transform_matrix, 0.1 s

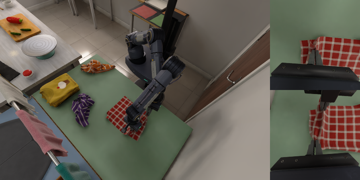R 424 269 878, 44 14 -89, 18 -98 -7, 4. L 574 251 864, 8 9 -99, 1 -100 -9, 2. Base. Camera 773 366 1747, -43 -29 -86, -65 75 7
right matrix: 0.880 0.179 0.441 0.424 0.128 -0.981 0.143 0.269 0.458 -0.070 -0.886 0.878; gripper: 0.004
left matrix: 0.996 0.007 0.085 0.574 -0.001 -0.996 0.094 0.251 0.085 -0.094 -0.992 0.864; gripper: 0.002
base: 0.000 0.000 0.000

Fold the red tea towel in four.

right matrix: 0.892 0.143 0.429 0.422 0.082 -0.984 0.157 0.247 0.445 -0.105 -0.890 0.900; gripper: 0.002
left matrix: 0.995 0.008 0.098 0.573 -0.006 -0.990 0.142 0.234 0.098 -0.142 -0.985 0.883; gripper: 0.001
